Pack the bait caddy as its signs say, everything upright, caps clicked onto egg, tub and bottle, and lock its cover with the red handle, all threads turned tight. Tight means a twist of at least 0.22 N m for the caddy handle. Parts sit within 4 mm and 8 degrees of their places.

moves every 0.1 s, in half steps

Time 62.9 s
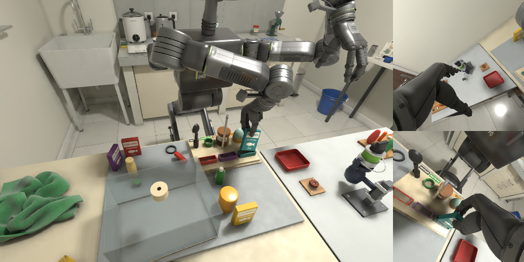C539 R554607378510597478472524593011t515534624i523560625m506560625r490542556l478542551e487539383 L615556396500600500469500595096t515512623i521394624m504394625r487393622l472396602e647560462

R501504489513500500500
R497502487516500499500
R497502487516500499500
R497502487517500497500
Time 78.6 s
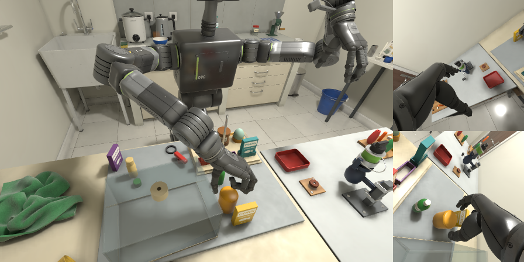C539 R530613323502597476600500509068t515505625i524588625m507588626r490541565l478539560e447549378 L615556396500600500469500595096t515512623i521394624m504394625r487393622l472396602e647560462

hold
R496506503
R498516504
R498526504
R498528504t500502500i500498500m499498500
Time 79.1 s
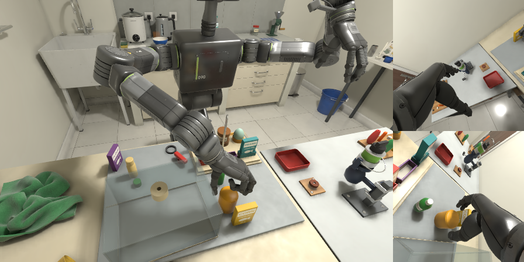C539 R530616324502597476600500509068t515505625i524588625m507588626r490541565l478539560e447551378 L615556396500600500469500595096t515512623i521394624m504394625r487393622l472396602e647560462

R498526504t501503500l501500499
R498522504t501510500i499495500m500494499r500500498l501500498
R499516502t500503500i500496500m500496500r500500501l501500500
R497510501t500504500i500495500m500495500l500500501
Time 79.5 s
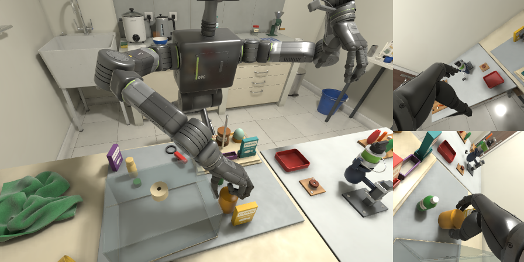C539 R530621324502597476600500509057t515512625i523584625m506583625r490541565l479539559e447553378 L615556396500600500469500595096t515512623i521394624m504394625r487393622l472396602e647560462

Rt500503500i500495500m500495500l500500501
Ri500495500m500495500
Rt500503500i500495500m500495500
Rt500499500i500495500m500498500
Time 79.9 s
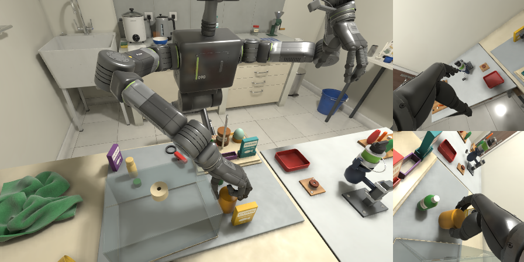C539 R530622324502597476600500509050t515513625i524578625m506578626r490541566l479539560e447554377 L615556396500600500469500595096t515512623i521394624m504394625r487393622l472396602e647560462

Rt500504500i500498500m500498500
Rt501515498i499495499m500494498r500500497l500500498
Rt502526495i499491498m500490497
Rt502527494i499488498m500488496l501500497
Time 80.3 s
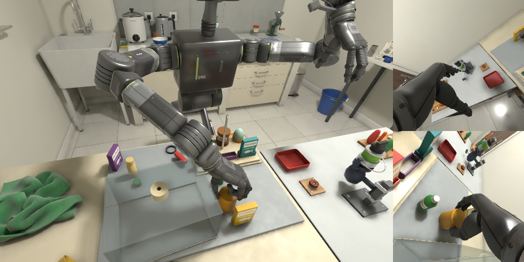C539 R530622324502597476600500509047t516516624i524578625m506577625r490541564l479539558e447553377 L615556396500600500469500595096t515512623i521394624m504394625r487393622l472396602e647560462

Rt501527494i499486498m500486497r500500497
R502480505501498498500l501501497
R504452513501492498500r500500497
R509426527500482500500t502526494i498486498r500500497l500500498
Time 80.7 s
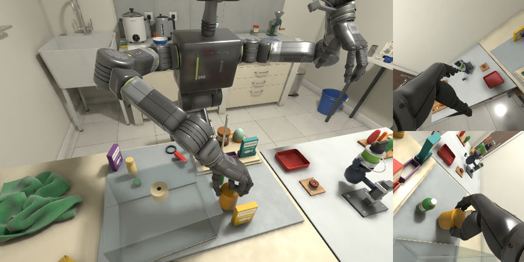C539 R531616325504597476599499512046t515516624i524577625m506577625r491541561l479540555e447552378 L615556396500600500469500595096t515512623i521394624m504394625r487393622l472396602e647560462

R514416543500470500500l500500498
R520420555500462500500r499500497l500500498
R521428562500458500500
R521440571500458500500r500501498l500501498
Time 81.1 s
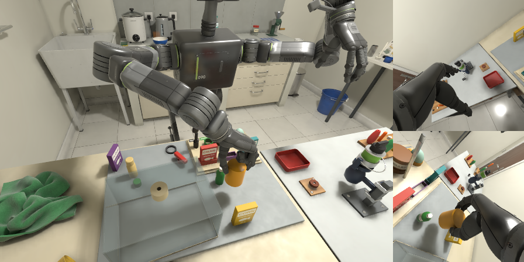C539 R535601336509597477593500537046t515516624i524577625m506577625r490540558l479540553e446547379 L615556396500600500469500595096t515512623i521394624m504394625r487393622l472396602e647560462

R516452580500458500500e504480506
R514460588501458498500
R514466592501458498500r499501499l500501499
R517474596502460501500
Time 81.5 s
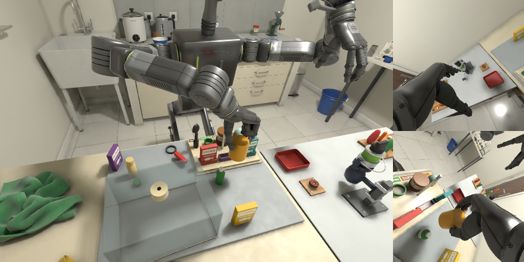C539 R539594353516597481579499562046t515516624i524577625m506577625r490542557l478541551e446544380 L615556396500600500469500595096t515512623i521394624m504394625r487393622l472396602e647560462

R519478597502458501500
R522482596502460501500
R523488601501458498500
R523496601500458500500
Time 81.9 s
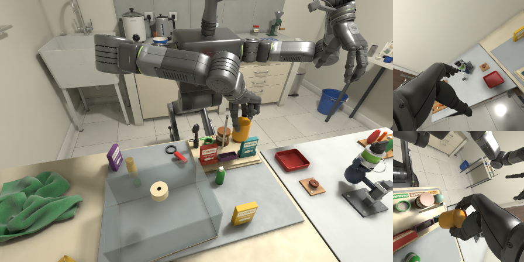C539 R544591373520597486558499581046t515516624i524577625m506577625r490542556l478542551e449542380 L615556396500600500469500595096t515512623i521394624m504394625r487393622l472396602e647560462

R524506599500458500500
R525522593502460501500
R523540588503460499500
R515556568503466499500
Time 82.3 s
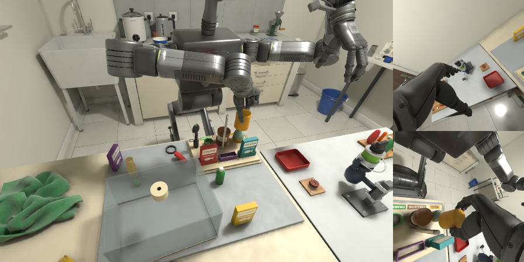C539 R549597391523597493533499594046t515516624i524577625m506577625r490542556l478542551e456544378 L615556396500600500469500595096t515512623i521394624m504394625r487393622l472396602e647560462

R508562542501478498500e525528490
R499550520500488500500e514520494
R496524507e508508497
R496504503
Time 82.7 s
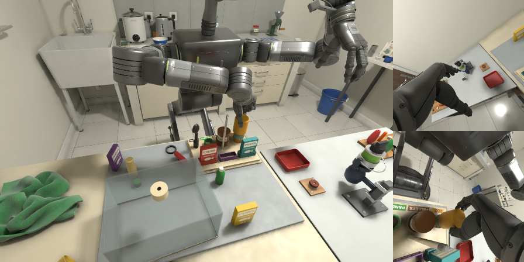C539 R550605395523597495526499597046t515516624i524577625m506577625r490542556l478542551e460548377 L615556396500600500469500595096t515512623i521394624m504394625r487393622l472396602e647560462

hold
R497498501
Rt503531492i498484497m499484495r500501500
R498502499t504536490i498481496m499481494
R499506497500502500500t504537489i498480496
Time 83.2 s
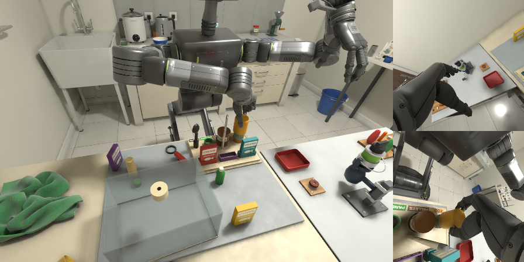C539 R550605395523597495526499597046t516516624i524577625m506577625r490542556l478542551e460548377 L615556396500600500469500595096t515512623i521394624m504394625r487393622l472396602e647560462

R499510497
R498512499r500501499
R497512501
R497510501
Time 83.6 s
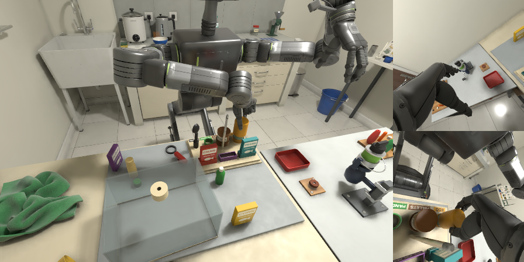C539 R550608394523597495527499596046t516516624i524577625m505576625r490543556l478542551e460550377 L615556396500600500469500595096t515512623i521394624m504394625r487393622l472396602e647560462

R497510501
R497510501
R497510501
R497510501
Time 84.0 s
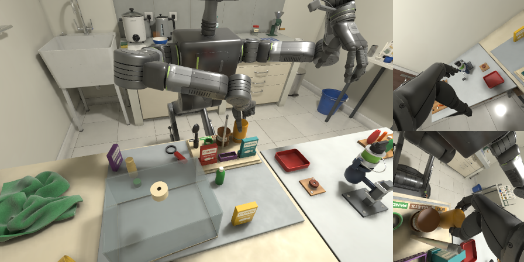C539 R550610394523597495527499596046t516516625i524577625m505576625r490543556l478542551e460551376 L615556396500600500469500595096t515512623i521394624m504394625r487393622l472396602e647560462

R497510501
R498510504
R499510502t502537489
R497510501
